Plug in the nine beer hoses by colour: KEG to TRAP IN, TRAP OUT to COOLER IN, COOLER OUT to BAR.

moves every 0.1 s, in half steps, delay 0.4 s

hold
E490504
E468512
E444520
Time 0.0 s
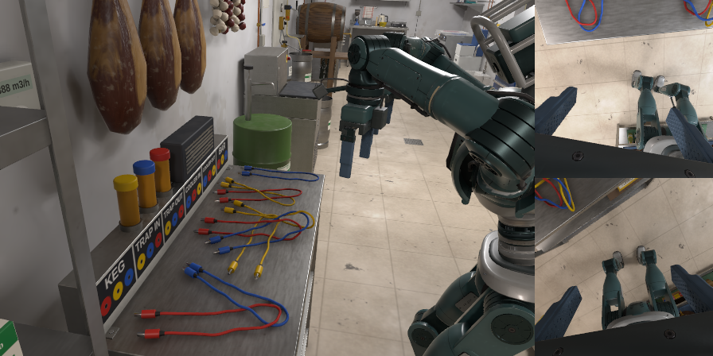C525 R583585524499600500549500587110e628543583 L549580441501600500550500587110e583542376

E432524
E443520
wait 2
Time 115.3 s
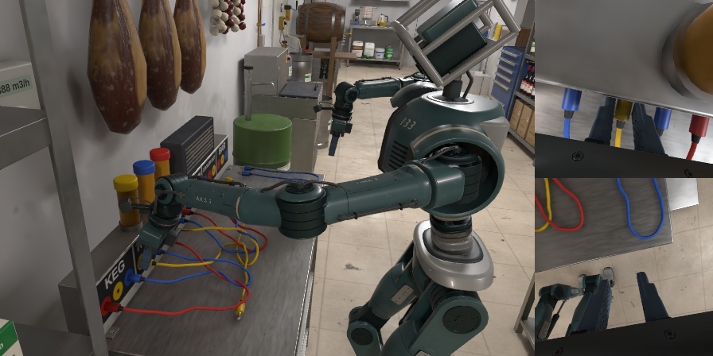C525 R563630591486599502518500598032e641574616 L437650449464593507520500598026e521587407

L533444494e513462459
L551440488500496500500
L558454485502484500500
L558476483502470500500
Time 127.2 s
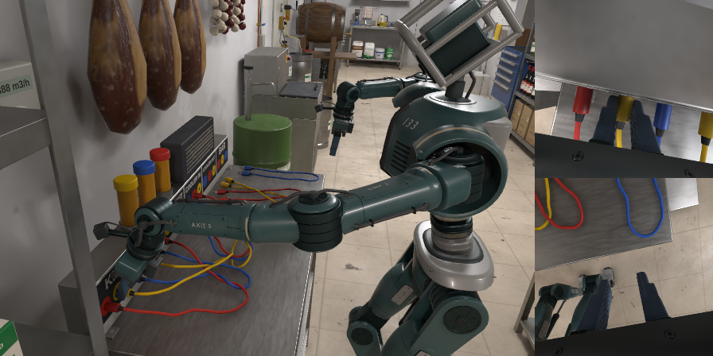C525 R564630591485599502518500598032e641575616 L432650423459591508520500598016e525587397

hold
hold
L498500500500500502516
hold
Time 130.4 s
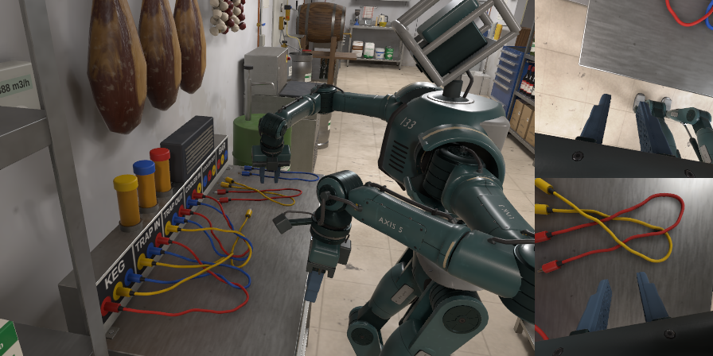C525 R506638544498593536600499506032e552581587 L528630404485599502518501598032e591580353

R478540482502514500500
R490528492500506500500
hold
hold
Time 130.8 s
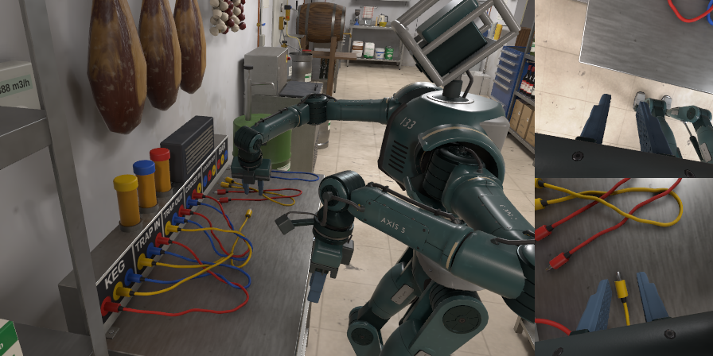C525 R495645534509591540598500479032e542587566 L528630404486599502518500598032e592581353

hold
R496514501498496500500
R494528499496492501500
R496538499494490501500
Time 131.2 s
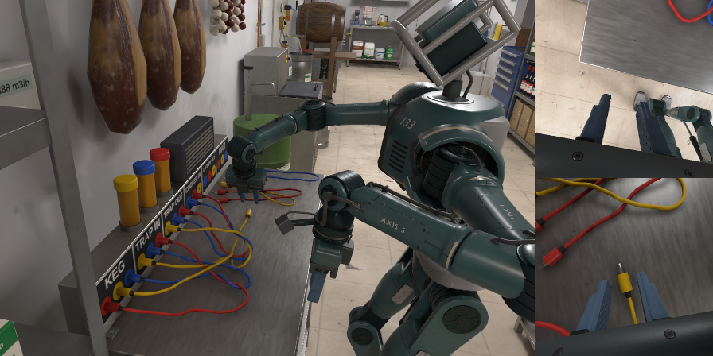C525 R494649533510591540597500476032e541589563 L528630404486599502518500598032e592581353

R496540499494490501500
R498538498496492501500e502512500
R498532498
R500524498
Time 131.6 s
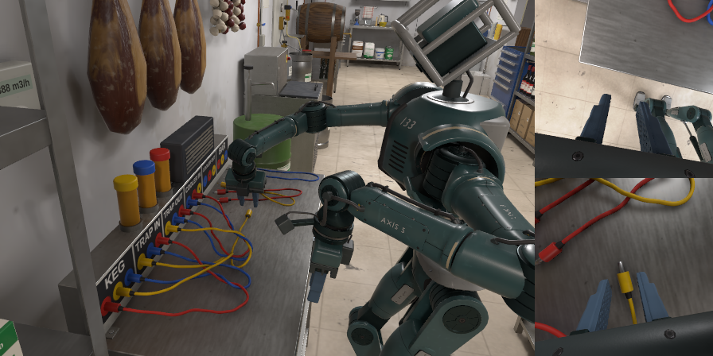C525 R493653533508592538598500480032e542590563 L528630404486599502518500598032e592581353

R500518500500498500500
R500508500
hold
hold
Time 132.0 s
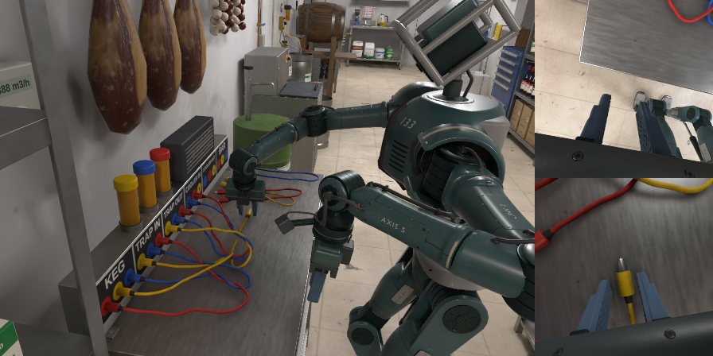C525 R493661532506593537599500485032e542594563 L528630404486599502518500598032e592580353

R500506500498500500468
hold
hold
hold
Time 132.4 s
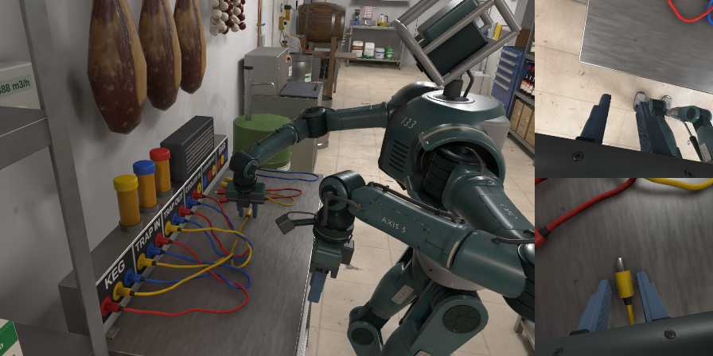C525 R493661532505593537599500486032e542594563 L528630404486599502518500598032e592580353

hold
hold
R498492502500496498500
R497480505500490498500
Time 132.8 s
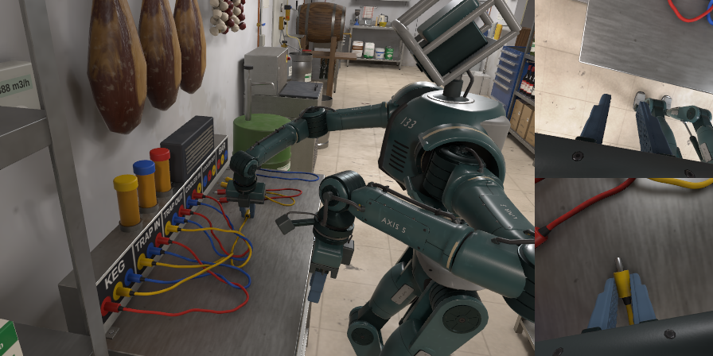C525 R492661532505593536599501486016e543594563 L528630404486599502518500598032e592580353

R493472505500484500500
R493476505500478500500
R489478506500472500500
R487480508500466500500
R487484508500464500500
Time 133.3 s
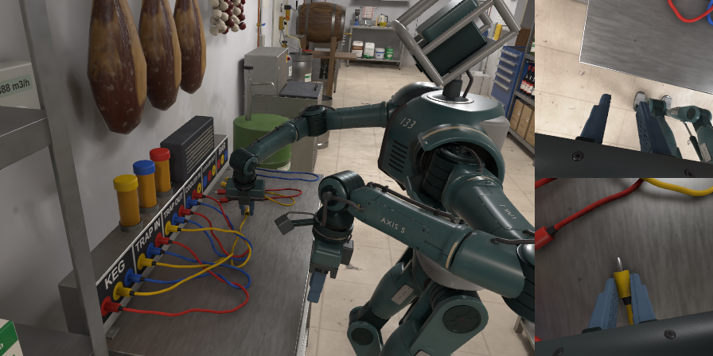C525 R492659533504593536600500491016e543593564 L528630404486599502518500598032e592580353

R487488508500464500500e503482518
R485488509498464500500e504480520
R485490507498464500500
R485490507498464500500
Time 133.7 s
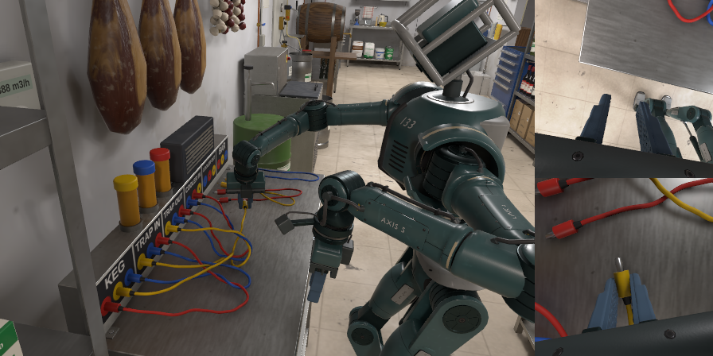C525 R489654534495593536599500514016e543590567 L528630404486599502518500598032e592580353

R487492507500464500500
R487492508500466500500
R487494508498464500500
R485492509498464500500
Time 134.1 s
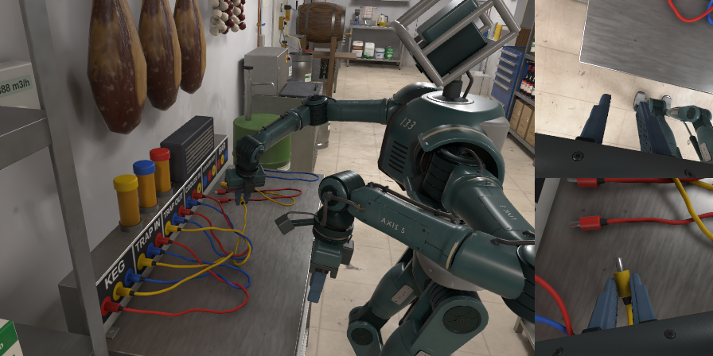C525 R486652536486593533592500540016e544587571 L528630404486599502518500598032e592581353

R485492507500464500500
R485494509500464500500
R485494509500464500500e510492519
R483494509500464500500e507488515
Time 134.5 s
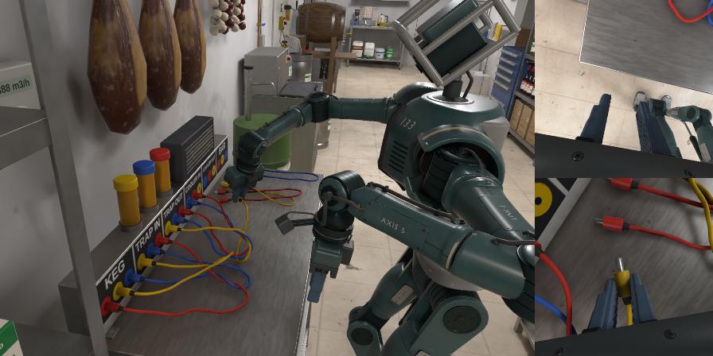C525 R483650538477594526575500566016e546585577 L528630404486599502518500598032e592581353

R483494509498464500500
R481494510498464500500
R479494510500464500500
R478496512500464500500
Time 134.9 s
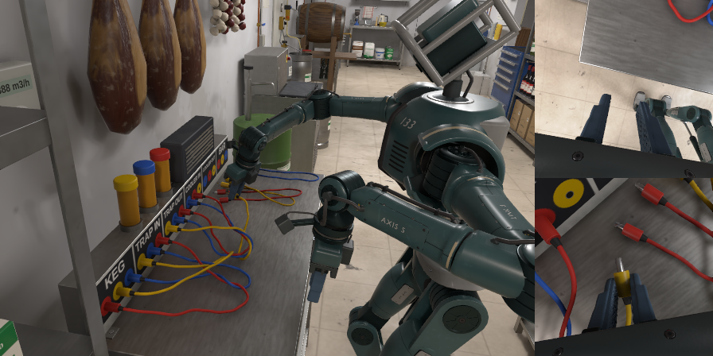C525 R480648540471594521557500582016e548584580 L528630404486599502518500598032e592580353

R474496513500468500500
R463500517500478500500
R453504519500486500500
R456506516
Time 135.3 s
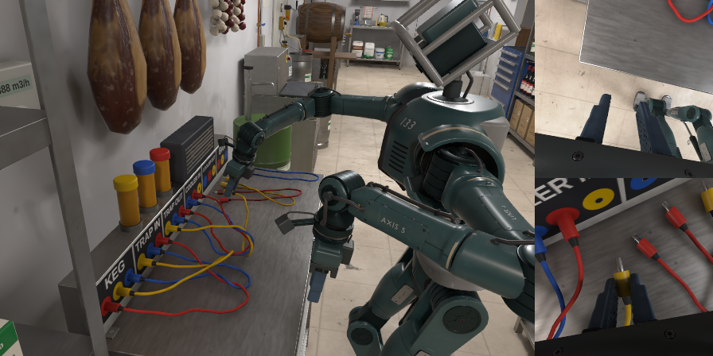C525 R475647542467594510530500595016e550583584 L528630404486599502518500598032e592581353

R465504511
R481502506
hold
hold
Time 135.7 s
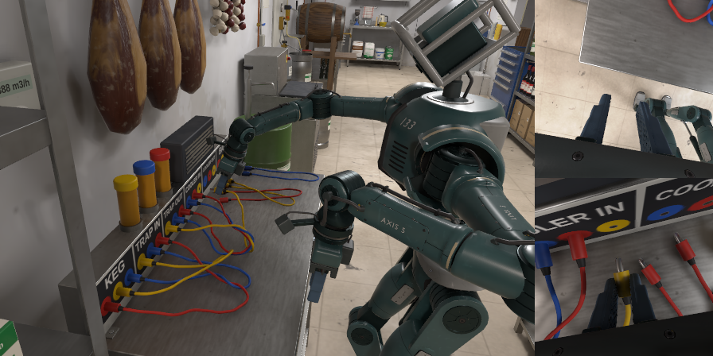C525 R467648546466594507519500598016e549585582 L528630404486599502518500598032e592581353

hold
hold
R491500504
R483500505e496496489
R483500505e493496487
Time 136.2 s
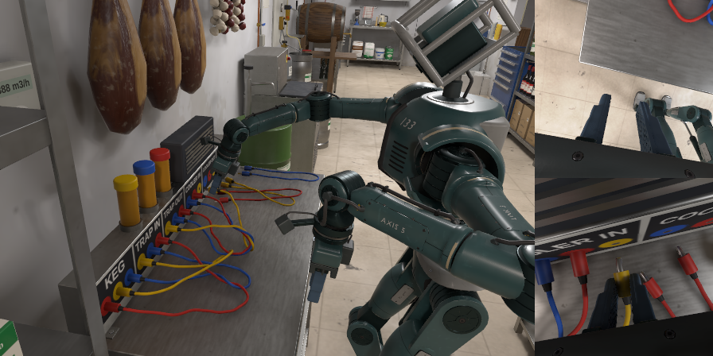C525 R464648547466594507519500598016e548586579 L528630404486599502518500598032e592581353

R486500503500500502500e494498489
R488500502
R489500504
R490500502
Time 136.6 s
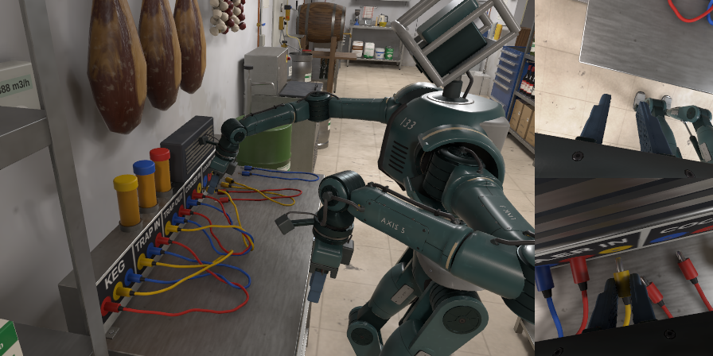C525 R461648547466594507519500598016e546585577 L528630404486599502518500598032e592581353

R490500502
hold
hold
hold
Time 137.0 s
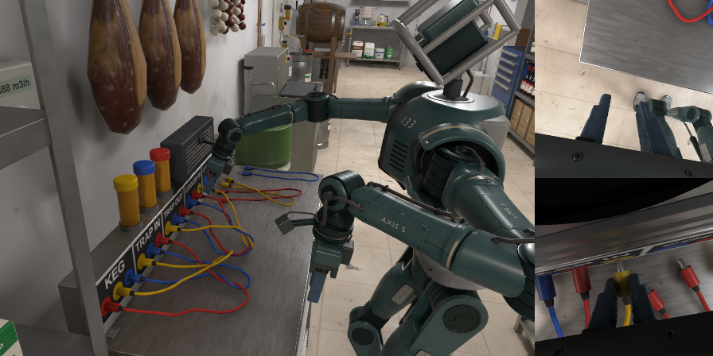C525 R459648548465594507519500598016e546585575 L528630404486599502518501598032e592580353

R490500502
R482500503
R478502504501500504500
R476502504
R474502505
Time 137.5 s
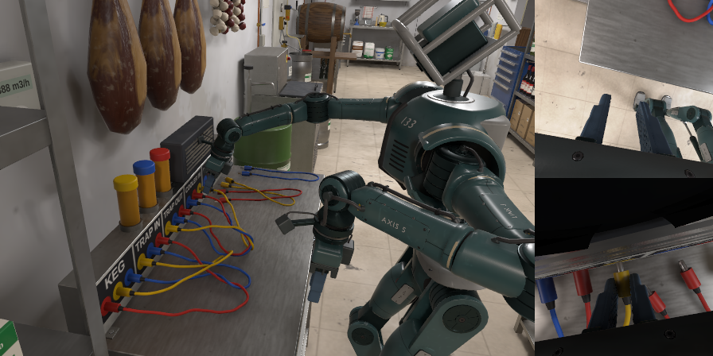C525 R459648548466594507519500598016e545586574 L528630404486599502518500598032e592580353

R472502505
R472504505
R474504505499498506500
R472504505
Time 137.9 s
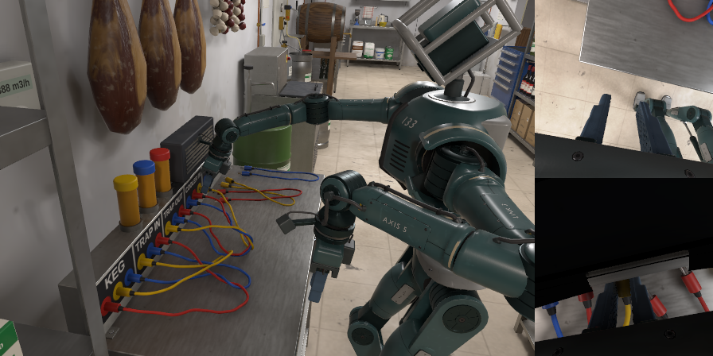C525 R457648548466594507520500598016e544586571 L529630404485599502518500598032e592580353

R474504505
R482502503
R492502501501500504500
R498500500
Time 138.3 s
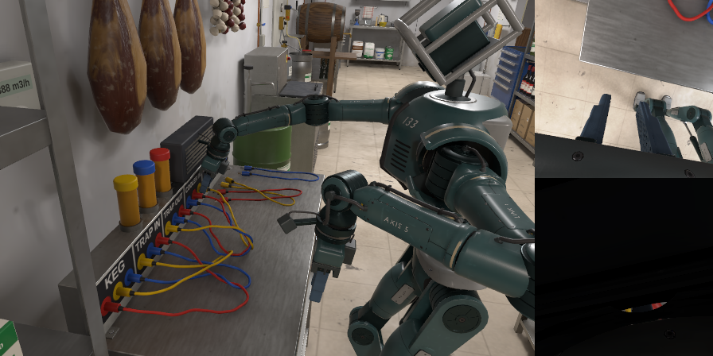C525 R456648548466594507519500598016e544587569 L529630404485599502518500598032e592580353

R502500500500500500500
hold
R502498498
hold
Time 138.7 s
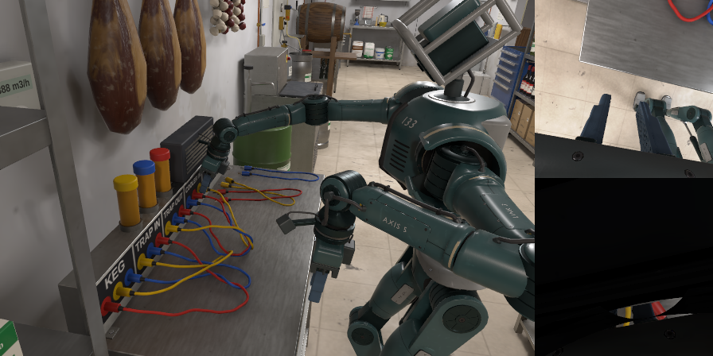C525 R456648548466594507519500598016e544586571 L528630404486599502518500598032e592580353

hold
R504500499500498500516
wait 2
R500498500
hold
